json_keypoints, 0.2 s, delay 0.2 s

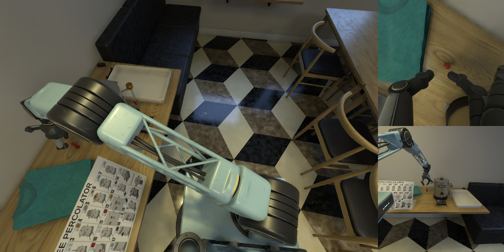R 325 883 139, -9 23 -97, 92 39 1, 32, tips 0 -29 176, 30 125 157, 0 26 178, -30 125 157. Base. Camera 8 210 924, 50 4 -86, 8 -100 0
{"arm": {"points": [335.6, 855.5, 255.7, 301.0, 873.1, 139.2, 348.5, 893.2, 139.5], "thumb": [0.0, -28.9, 175.9], "index": [30.3, 124.6, 157.1], "middle": [0.0, 26.0, 178.1], "ring": [-30.3, 124.9, 156.8]}, "base": [0.0, 0.0, 0.000]}

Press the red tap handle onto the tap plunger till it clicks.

{"arm": {"points": [356.8, 876.1, 207.2, 321.1, 892.8, 91.0, 368.0, 915.3, 91.4], "thumb": [0.0, -29.0, 175.5], "index": [30.3, 124.7, 157.3], "middle": [0.0, 26.4, 178.2], "ring": [-30.3, 125.0, 157.0]}, "base": [-0.1, 0.0, 0.000]}
